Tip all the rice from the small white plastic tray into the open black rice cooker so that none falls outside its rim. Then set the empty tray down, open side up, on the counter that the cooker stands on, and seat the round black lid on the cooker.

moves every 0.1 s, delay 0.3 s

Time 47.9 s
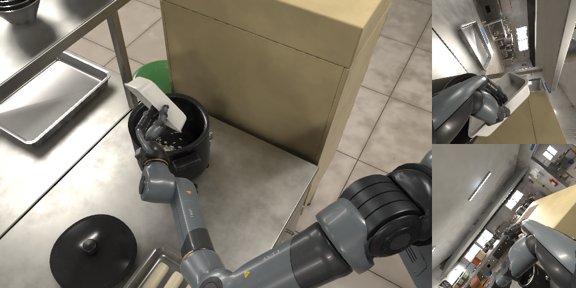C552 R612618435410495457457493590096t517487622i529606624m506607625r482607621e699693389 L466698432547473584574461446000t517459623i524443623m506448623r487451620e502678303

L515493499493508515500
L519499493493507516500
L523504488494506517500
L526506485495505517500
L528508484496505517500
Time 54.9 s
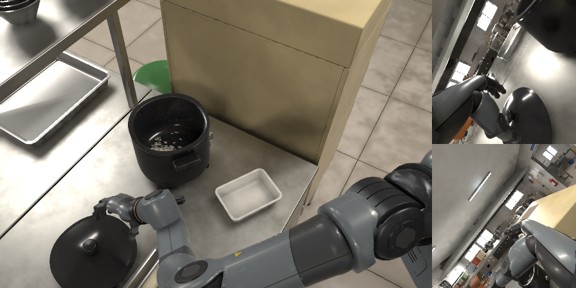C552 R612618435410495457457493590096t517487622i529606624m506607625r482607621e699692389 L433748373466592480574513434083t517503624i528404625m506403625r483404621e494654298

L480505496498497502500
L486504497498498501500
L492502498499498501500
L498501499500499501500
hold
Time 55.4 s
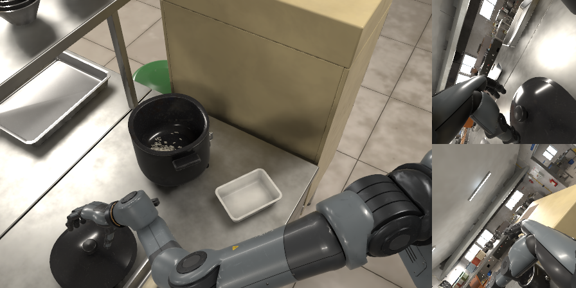C552 R612618435410495457457493590096t517487622i529606624m506607625r482607621e699693389 L417752370464589471580513441083t517503624i528404625m506403625r483404621e494663305

hold
L497509498t500498500i500502500m500503500r500503500
L494518495t500493500i499508500m500508500r501508500
L493523495t500497500i500499500m500500499r500505500
L494523496t500491501i500504501m500502500r500504500
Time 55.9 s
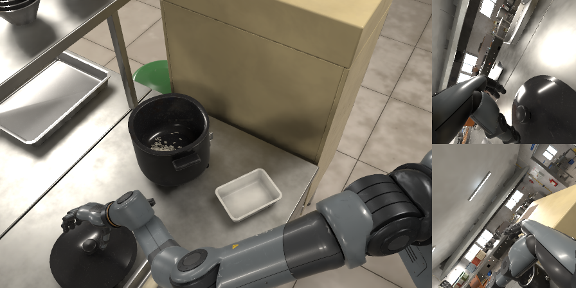C552 R612618435410495457457493590096t517487622i529606624m506607625r482607621e699693389 L415752369464588470581514442083t517503624i528404625m506403625r483404621e495664307

L497522497t500500499i500501500m500502500r500502500
L499519498t500498499i500505499m500505500r500504500
L500514499t500499499i500501499m500505500
L500510499t500497500i500503500m500504500
L500505500t500490500i500505500
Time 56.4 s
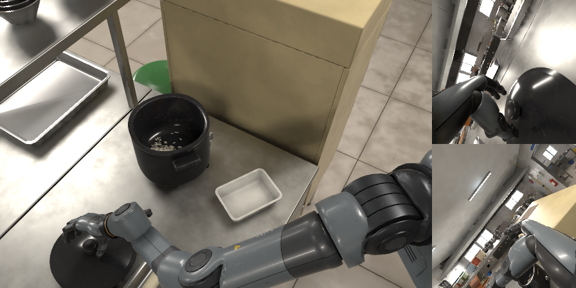C552 R612618435410495457457493590096t517487622i529606624m506607625r482607621e699693389 L412764367464588470581513442070t517495624i528409626m506408625r484410621e498674311

Lt501478499i499512500m500506500
Lt500498500i500501500m500501500
Lt500507500
L500500500
Lt500502500i500500499m500501500
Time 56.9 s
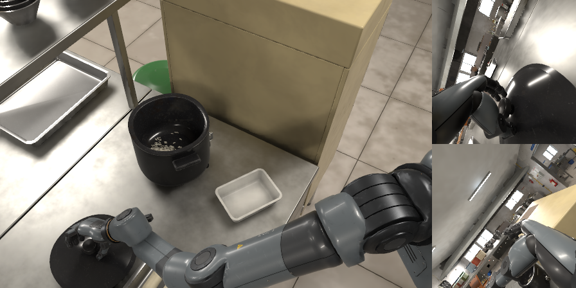C552 R612618435410495457457493590096t517487622i529606624m506607625r482607621e699693389 L412768367463588470581514442054t517486623i527416625m506414625r484413621e500678314

Lt500492500i499507500m500507500r501506500
Lt500488500i499512500m500512500r501512500
Lt500489500i499512500m500512500r501512500
Lt500490500i499512500m500512500r501512500
Lt500491500i500503500m500512500r501512500
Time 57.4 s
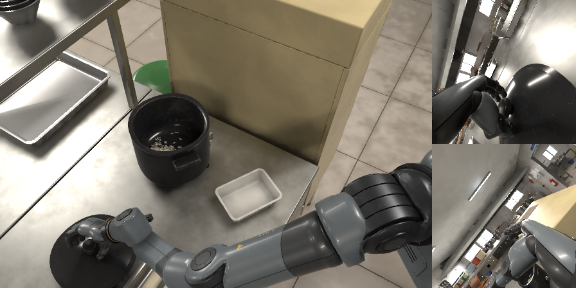C552 R612618435410495457457493590096t517487622i529606624m506607625r482607621e699693389 L412768367463588470580514442056t517489624i527417624m506417625r484415621e500678314

Lt500501500i500501500m500500499r501506500
Lt501488497i499508498m500502498
Lt502475493i499515496m500505497
Lt503468489i498519495m500509497
Lm500509497
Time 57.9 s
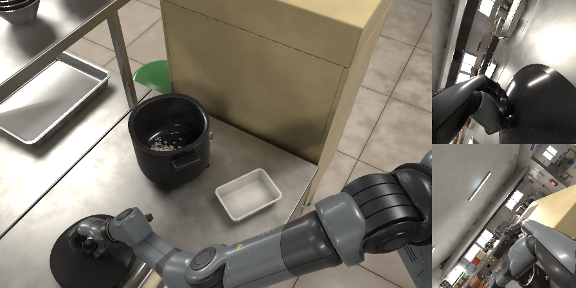C552 R612618435410495457457493590096t517487622i529606624m506607625r482607621e699693389 L412768367463588470581514442036t517480624i526426625m506429626r486433621e500678314

Lt503469490i498521495m500512497r500502500
hold
hold
Li498521494
hold
hold
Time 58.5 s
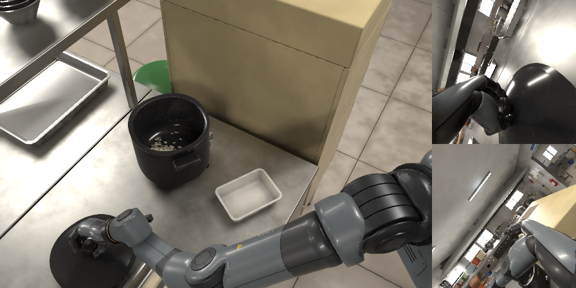C552 R612618435410495457457493590096t517487622i529606624m506607625r482607621e699693389 L412769367463588470581514442032t517477623i526427625m506429625r486435621e500678314

hold
L501497500
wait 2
L500496500
L500488501501501500500
L501479501
L502469503e489474487
L505462506500501500500e488468487
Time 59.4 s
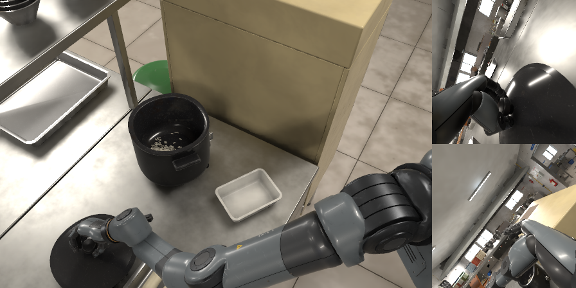C552 R611618435410495457457493590096t517487622i529606624m506607625r482607621e699693389 L412768367463588470580514442032t516477623i526427625m506429625r486435621e500678313

L510457514500502500500e489465488
L515456521500503500500e490467492
L517456526500503500500e491468497
L518457528500503500500e492468501
L518457529500504500500e492469505
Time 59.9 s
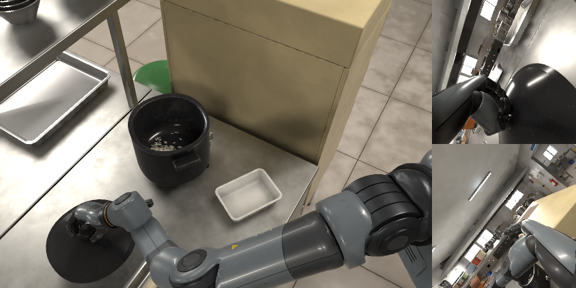C552 R611618435410495457457493590096t517487622i529606624m506607625r482607621e699693389 L414750371462588472579515440032t516477623i526427625m506429625r486435621e495664307

L519457528500504500500
L519456528500503500500
L519457529500504500500
L521462532500504500500t505469489m500512496
L523470536500504500500
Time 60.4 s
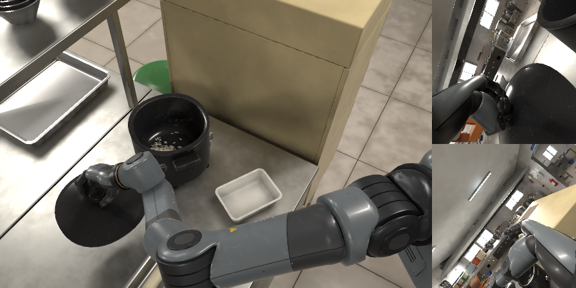C552 R611618435410495457457493590096t517487622i529606624m506607625r482607621e699693389 L424728386461588475575515435032t516477623i526427625m506429625r486435621e491648307

L525482540500505500500
L527493543500506500500
L528499544500506500500
L528500544500506500500
L529500544501506500500
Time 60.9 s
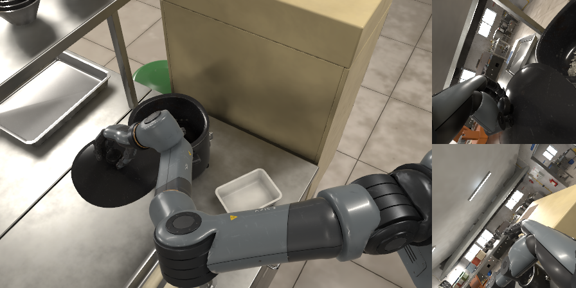C552 R612618435410495457457493590096t517487622i529606624m506607625r482607621e699693389 L436713406459588478569514429032t517477623i526427625m506429625r486435621e489644313

L528499543501506500500
L527500541500505500500
L525500538500505500500e507515530
L522500534501505500500e507511527
L519499529501504500500e507509524
